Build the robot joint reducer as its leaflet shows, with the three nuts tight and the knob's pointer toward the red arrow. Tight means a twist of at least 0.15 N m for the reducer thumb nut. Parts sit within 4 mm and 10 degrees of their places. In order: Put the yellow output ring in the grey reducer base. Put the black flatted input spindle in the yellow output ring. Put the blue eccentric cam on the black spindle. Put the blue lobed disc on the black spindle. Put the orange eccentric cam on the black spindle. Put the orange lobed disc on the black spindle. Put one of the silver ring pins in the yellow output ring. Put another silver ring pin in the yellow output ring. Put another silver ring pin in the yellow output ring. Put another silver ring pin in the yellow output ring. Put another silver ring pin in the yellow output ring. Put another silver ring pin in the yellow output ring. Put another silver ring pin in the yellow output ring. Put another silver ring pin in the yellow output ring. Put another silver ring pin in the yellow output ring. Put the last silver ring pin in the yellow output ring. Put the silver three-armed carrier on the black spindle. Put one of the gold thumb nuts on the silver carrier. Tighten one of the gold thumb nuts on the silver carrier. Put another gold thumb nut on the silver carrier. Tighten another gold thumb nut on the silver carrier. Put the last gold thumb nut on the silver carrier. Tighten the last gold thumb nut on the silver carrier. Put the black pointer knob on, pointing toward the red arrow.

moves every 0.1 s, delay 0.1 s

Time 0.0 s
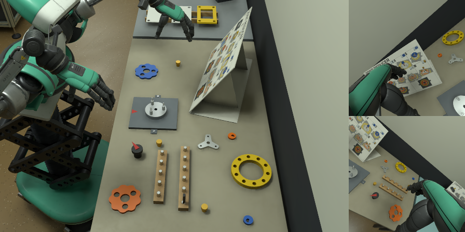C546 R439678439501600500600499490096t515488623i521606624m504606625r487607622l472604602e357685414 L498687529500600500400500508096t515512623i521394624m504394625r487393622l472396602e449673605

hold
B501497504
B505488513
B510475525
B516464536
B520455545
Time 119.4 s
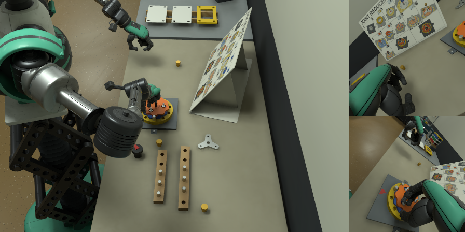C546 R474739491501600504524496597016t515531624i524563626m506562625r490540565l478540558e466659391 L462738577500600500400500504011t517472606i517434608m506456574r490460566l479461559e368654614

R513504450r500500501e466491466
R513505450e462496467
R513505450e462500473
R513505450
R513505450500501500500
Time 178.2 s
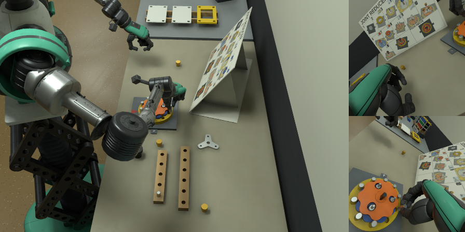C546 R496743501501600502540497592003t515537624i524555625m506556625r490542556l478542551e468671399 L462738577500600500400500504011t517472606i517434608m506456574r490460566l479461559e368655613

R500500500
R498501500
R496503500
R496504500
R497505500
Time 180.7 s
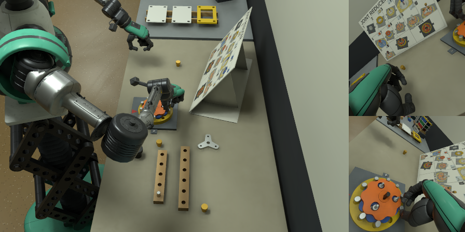C546 R495744501501600502540497592013t515533624i524561625m507561625r490541564l479539558e468672399 L462738578500600500400500504011t517472606i517434608m506456574r490460566l479461559e368655613

R500490494t500498500i500502500m500502500
R499493486r500499501
R498497472r500499501
R497500457
R496502447
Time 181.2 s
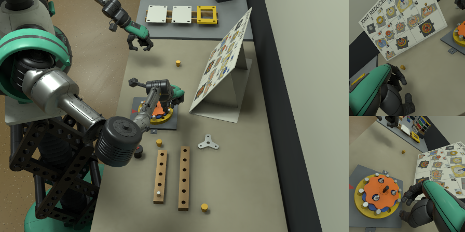C546 R494741489502600502540497592017t515531624i524563625m507563625r490540566l478539559e462668389 L462738578500600500400500504011t517472606i517434608m506456574r490460566l479461559e368655613

R495502444
R495502444
R496502445500501501500
R497502445
R496503445
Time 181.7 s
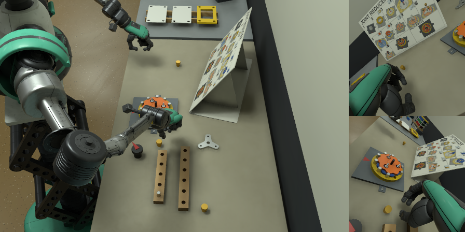C546 R492742459502600503541497591017t515531624i524563625m507563625r490540566l479539559e443658371 L462738578500600500400500504011t517472606i517434608m506456574r490460566l479461559e368655613

R496503444
R496502444500501500500
R496502444
R496503444e470489491
R497502445e472493493
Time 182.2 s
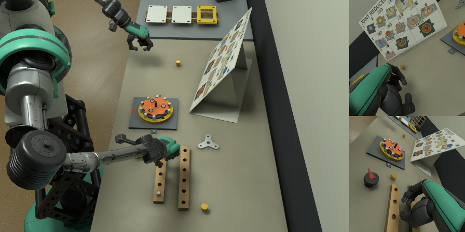C546 R489743429502600503542497591017t515531624i524563625m507563625r490540566l479539559e425649364 L462738578500600500400500504011t517472606i517434608m506456574r490460566l479461559e368655613

R497502446499500501500e475497495
R497502455e482498497
R497505468e491500499
R499504482500500500500
hold
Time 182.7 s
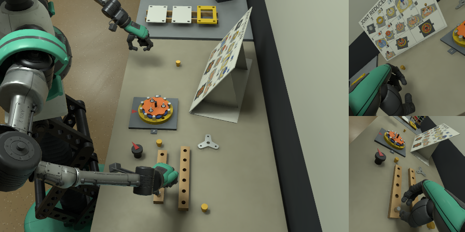C546 R488745409502600503543497590017t515531624i524563625m507563625r490540566l479539559e417648362 L462738577500600500400500504011t517472606i517434608m506456574r490460566l479461559e368655613

hold
hold
hold
R498505502
R497511504t500503500i500497500m500497500
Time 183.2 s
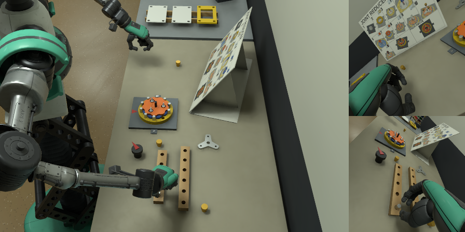C546 R487746409502600503543497590017t515531624i524563625m507563625r490540566l479539559e417649362 L462738578500600500400500504011t517472606i517434608m506456574r490460566l479461559e368655613

R498513504t500505500i500495500m500495500
R499511502i500495500m500495500
R499506500t500504500i500495500m500494500
Rt500504500i500495500m500494500
R500500500t499500500i499494500m500494500
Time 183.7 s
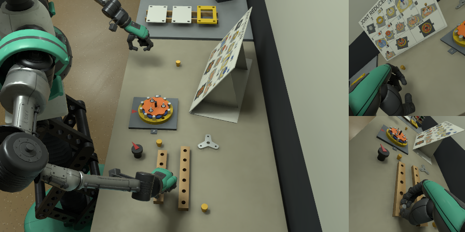C546 R487750409502600503543497590006t515536625i524557626m507556626r490540566l479539559e419650363 L462738578500600500400500504011t517472606i517434608m506456574r490460566l479461559e368655613

Rt500503499i499498499m500499499
Rt501508497i499498498m499498498r500500498l500500499
Rt502514495i499497498m499497497r500500497l501500497
R500499500t501512496
R500496500i498494498m500495498r500500497l501501497
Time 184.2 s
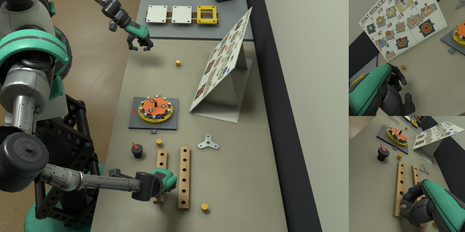C546 R487750410502600503543497590003t515538624i524557626m506555625r490540564l479539557e420650363 L462738578500600500400500504011t517472606i517434608m506456574r490460566l479461559e368655613

R500492500i498493497m500496498r500500497
R500487500t500509497l500500498
R500485502r500500497l500500498
R500487509
R501491518i499493498r500501497l500501498
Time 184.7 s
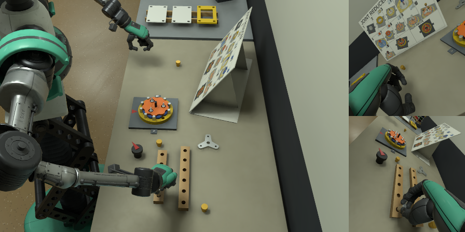C546 R487744411502600502543497590002t515538624i524556625m506555625r490540559l479540554e417648362 L462738577500600500400500504011t517472606i517434608m506456574r490460566l479461559e368655613

R502494532
R502495544
R501496550500499500500r500501498l500501498
R501497552
R502497553
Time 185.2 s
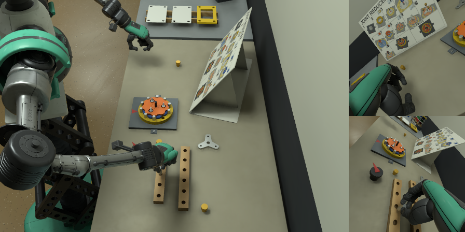C546 R488742431501600502542498591002t515538624i524556625m506555625r490541557l478541551e424649363 L462738578500600500400500504011t517472606i517434608m506456574r490460566l479461559e368655613

R502497553r499502499
R501497552
R502497552501499499500
R502497552
R502497552500500500500e536516523
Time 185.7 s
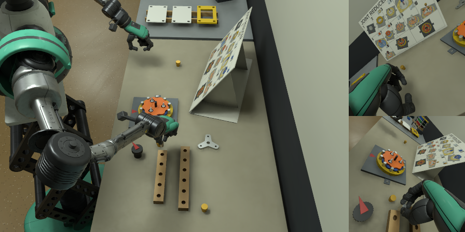C546 R489741462502600503540497591002t515538624i524556625m506555625r490543556l478542551e443659371 L462738578500600500400500504011t517472606i517434608m506456574r490460566l479461559e368655613

R502497552500500500500
R502497552
R500498551
R501498546
R501504531
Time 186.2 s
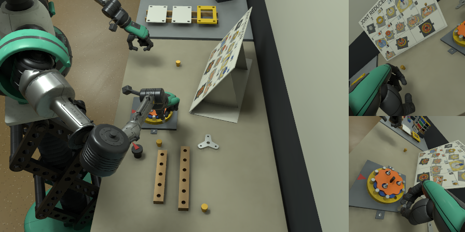C546 R490740489501600502540497592002t515538624i524556625m506555625r490543556l478542551e461668388 L462738578500600500400500504011t517472606i517434608m506456574r490460566l479461559e368655613

R501509516
R500507505
R499502501
hold
R500500500500499500500
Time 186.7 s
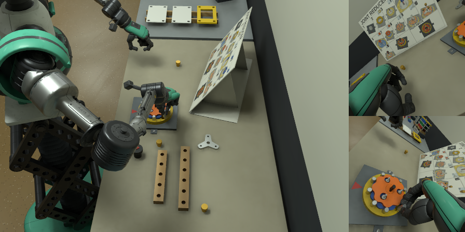C546 R490743494501600503540497591002t515538624i524556625m506555625r490543556l478542551e463671391 L462738577500600500400500504011t517472606i517434608m506456574r490460566l479461559e368655613

hold
R500499500
hold
R498502500
R496504501
R496505501t499509497i498492497m500497499
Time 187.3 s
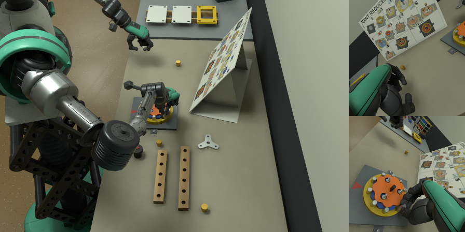C546 R490743494501600503540497592002t515538624i524556625m506555625r490543556l478542551e463672391 L462738578500600500400500504011t517472606i517434608m506456574r490460566l479461559e368655613

R498505501
R499506500
R499506500
hold
hold
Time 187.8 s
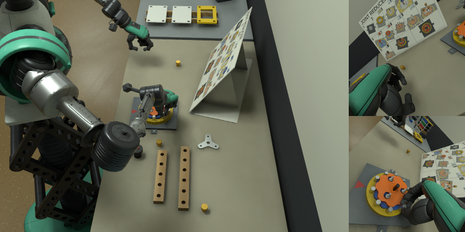C546 R489746494501600502540497592002t514538624i524555625m506555625r490543556l478542551e463673392 L462738578500600500400500504011t517472606i517434608m506456574r490460566l479461559e368655613

hold
Rt501504499i499497499m500498499
Rt501500500i500499500m500499500
Rt500499500i500501500m500501500
Rt500499500i500502500m500502500
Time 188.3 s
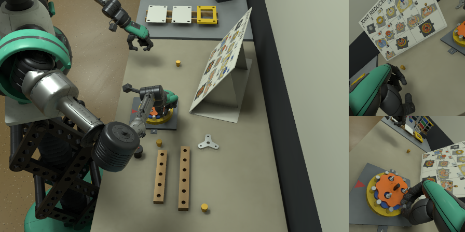C546 R489746494501600502540497592004t515536624i524556626m506555625r490543556l478542551e463673392 L462738578500600500400500504011t517472606i517434608m506456574r490460566l479461559e368655613

Rt499498500i500502500m500503500
Rt500498500i500503500m500504500
Rt500498500
Ri500503500m500503500r500498504l500498504
Rr500499504l500499503
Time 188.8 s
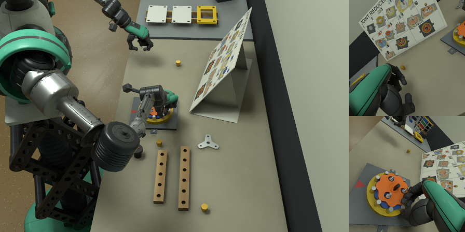C546 R489746494501600503540497592010t514534624i524560626m506559625r490543556l478542551e463673392 L462738578500600500400500504011t517472606i517434608m506456574r490460566l479461559e368655613

Rt501499500i499501500r500498507l501498506
R500497500r500500504l501500503
R500493500r500500504l500500503
R500489500r500500502l500500502
R500488499r500500502
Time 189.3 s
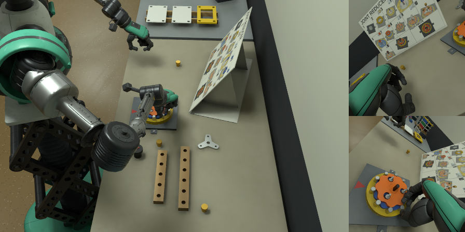C546 R489744494501600503540497592013t515533624i523561626m506561625r490541563l478540557e463672392 L462738578500600500400500504011t517472606i517434608m506456574r490460566l479461559e368655613

R500491499
R500496500r500500501l501500501
Rr500499501
hold
Rr500499501
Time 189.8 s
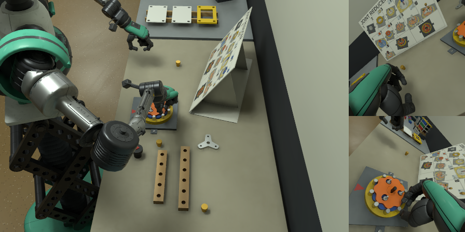C546 R489741494501600503540497592013t515533624i523561626m506561625r490540566l479540559e463671391 L462738578500600500400500504011t517472606i517434608m506456574r490460566l479461559e368655613

Rt500498501i500502501
Rt500489502i500513502m499493494
Rt500474503i497529502m499482476
Rt500464500i493537499m500484461
Rt500466497i494530496m501492463
Ri494517496m501500475
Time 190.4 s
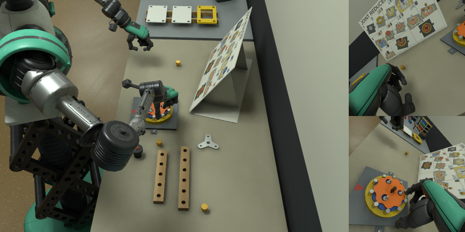C546 R489741494501600503540497592058t515497626i518599626m506543587r490540566l479540559e463671391 L462738578500600500400500504011t517472606i517434608m506456574r490460566l479461559e368655613

Rm501500488
hold
Rm500500498
R501500499t500506502i500498501
R506499496500501500500t500512501i500492501
R514500491500502500500t500515500i500488501
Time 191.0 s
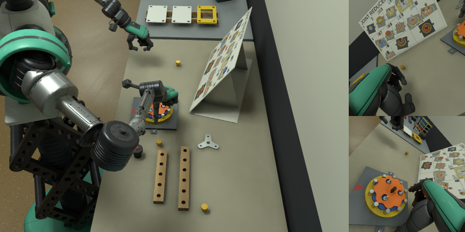C546 R489741494501600503540497592067t515491624i515603625m506544575r490540566l479540559e463671391 L462738578500600500400500504011t517472606i517434608m506456574r490460566l479461559e368655613

R526504484499503500500i500487497e499492496
R536509477499503500500t500508494i500489491e500491497
R542511473499504500500t500510488i500488484
R544513471499505501500t501511484i501489485
R545512471499505501500t501509487i502491491
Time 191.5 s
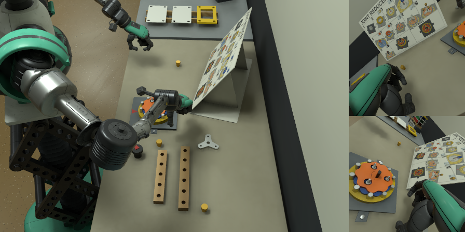C546 R504744484501600501545498590039t515509619i515582616m506544575r490540566l479540559e463668389 L462738578500600500400500504011t517472606i517434608m506456574r490460566l479461559e368655613

R544512472499504500500t500505493i501497497
R543513473499504500500t500503498i500498500
R540515474499504500500i500499500m500500499
R531514480499504499500t500504499i500497499m500500498r500500499l500500499
R520512487t500501500i500499500m500500499r500501500l500499501
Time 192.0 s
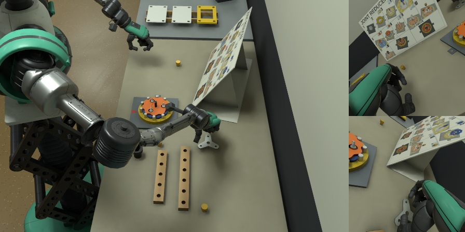C546 R529752468499600500552501585025t516518606i516574607m506544574r490540566l479540559e465670393 L462738578500600500400500504011t517472606i517434608m506456574r490460566l479461559e368655613

R510506493t500502500i500497500r500500499l500499500
R503502498i500501501m500500501r500500501l500500501
R500500500
hold
R500500500t500499500
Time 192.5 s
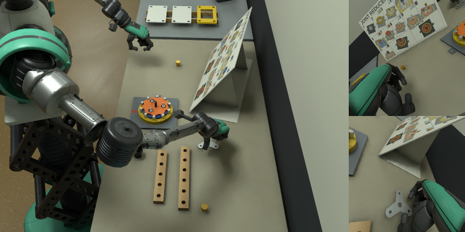C546 R533755465500600499553500585022t516521606i517573608m506544574r490540566l478539560e465672394 L462738578500600500400500504011t517472606i517434608m506456574r490460566l479461559e368655613

R502506499500501500500
R504514498500502500500t501502500i500497500
R503517498t501505500i500495500
R501515499i501495500
R500509500i501495500
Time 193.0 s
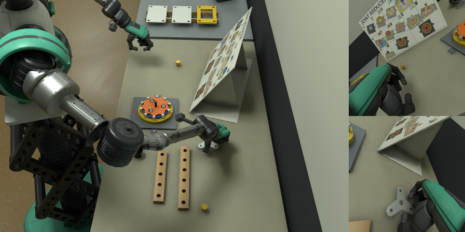C546 R534761465500600499555501584018t517524606i517570608m506544574r490540566l478539560e466675397 L462738578500600500400500504011t517472606i517434608m506456574r490460566l479461559e368655613

R500503500500500500500t500502500i501495500
Ri500496500
Rt500502500i500496501
Rt501503500i500498501
Rt500501500i500499500
Rt500507497i501494497m500500498r500500498l501500498
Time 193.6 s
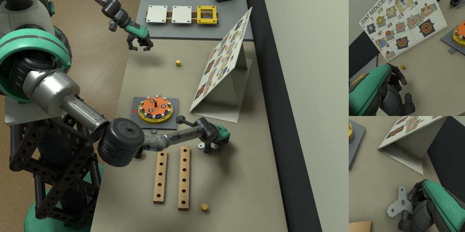C546 R534761465500600500555500584012t517527607i518564607m506544574r490540566l478539560e466675397 L462738578500600500400500504011t517472606i517434608m506456574r490460566l479461559e368655613

R499500498t501512494i502488494m500500497r500500497
R499497498t501514494i502486493m500500497l501500497
R499493499t502514494i503485493m500500497r500500497
R499491501t502515494m500500497r500500497l501500497e501492497
R494490506500498500500m500500497r500500497
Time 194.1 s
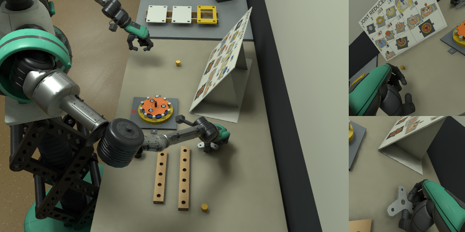C546 R534760465500600499555501584010t517529606i518564607m506544570r490540563l479539557e465674396 L462738577500600500400500504011t517472606i517434608m506456574r490460566l479461559e368655613

R487489512500496500500t501511495i502488494m500500497r500500497l500500498
R476487521500493500500t500506498i500492497m500500497r500500497l500500498
R466484528500490500500m500500497l500500498
R461482532500488500500m500500497r500501497l500501498
R460482534500487501500t501508496i502491495
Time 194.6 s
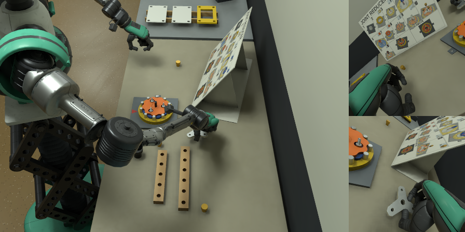C546 R520752477501600499542500591010t517529607i518564608m506544565r490540558l479540553e465670394 L462738578500600500400500504011t517472606i517434608m506456574r490460566l479461559e368655613

R460482535500487501500t501509496i502489495m500501498l500501499e505494504
R460482534500487501500i502490495r500501499l500501499
R460482534500487501500t500507497i501492496
R459483534500488501500t500506497r500502499l500501499
R460485534501488500500
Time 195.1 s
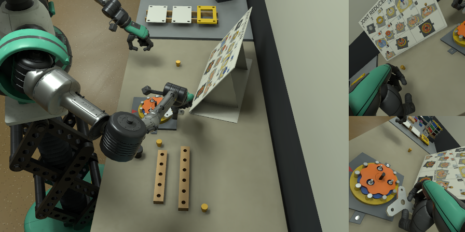C546 R498743495500600499520501598010t517529607i518564608m506545563r490542556l478541551e468669398 L462738578500600500400500504011t517472606i517434608m506456574r490460566l479461559e368655613

R462489532501488500500
R472497524500491501500r499501500e508502515
R484506513500495501500e505502511
R494507505
hold
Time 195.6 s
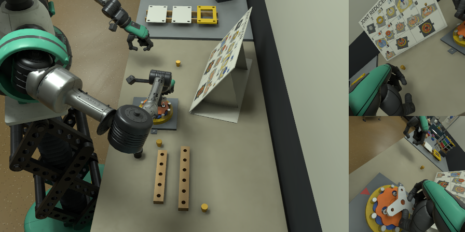C546 R486743506500600499506501600010t517529607i518564608m506545563r490543556l478542551e471670404 L462738578500600500400500504011t517472606i517434608m506456574r490460566l479461559e368655613

hold
hold
R500503500501499501500
R499507501501498502500
R499507500501498502500
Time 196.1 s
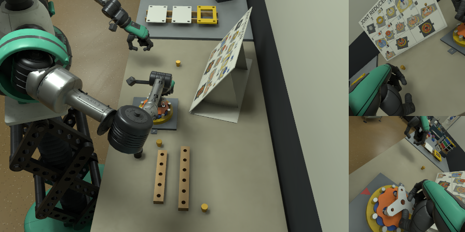C546 R486744506498600500505500600010t517529607i518564608m506545563r490543556l478542551e471671404 L462738578500600500400500504011t517472606i517434608m506456574r490460566l479461559e368655613

R499506500
hold
hold
hold
R500502499
R500504499
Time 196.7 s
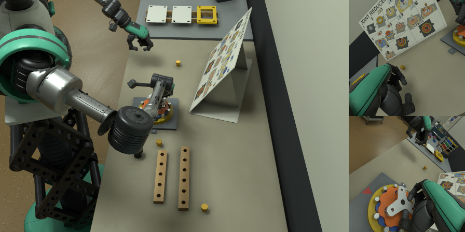C546 R485746506498600501504499600010t517529607i518564608m506545563r490543556l478542551e471672404 L462738578500600500400500504011t517472606i517434608m506456574r490460566l479461559e368655613

hold
Ri502491496
R500502500t500508497i502490495
Rt500510496i502488494
Rt500512495i502486493
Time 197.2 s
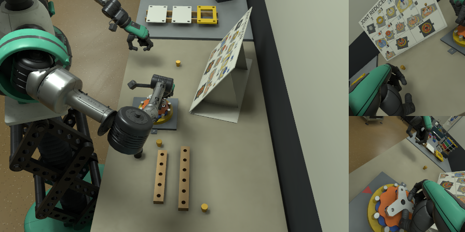C546 R486747506498600501504499600010t517529607i518564607m506545563r490543556l478542551e471672405 L462738578500600500400500504011t517472606i517434608m506456574r490460566l479461559e368655613

Rt501511495i503487494
R499499499t500506497i502492496m500500499r500500499
R499499500
R499499501500499500500t500507497i501490495
Rt501509496i502489494
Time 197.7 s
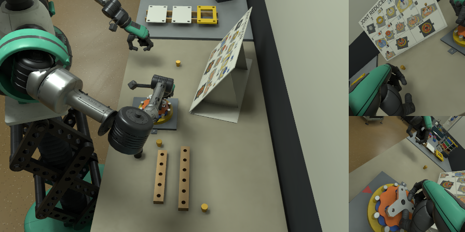C546 R486747506497600501504499600010t517529607i518564608m506545562r490543555l478542551e471672405 L462738578500600500400500504011t517472606i517434608m506456574r490460566l479461559e368655613

R500499501t501510496i502488494
Rt500506497i501491496
R500500501t500507497
R500501501t500505497i501492496
R500502500
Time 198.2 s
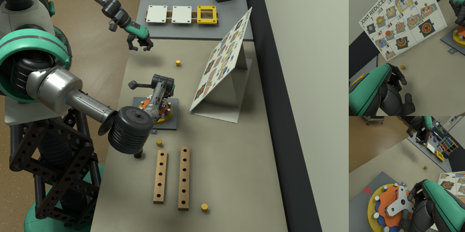C546 R486747506497600501503499600010t517529607i518564608m506545562r490543555l478542551e471672405 L462738578500600500400500504011t517472606i517434608m506456574r490460566l479461559e368655613

Rt501506497i502491496
R499501500t501507497
Rt500505498i501492496
Ri501492496
R500500500t500507497i502490495
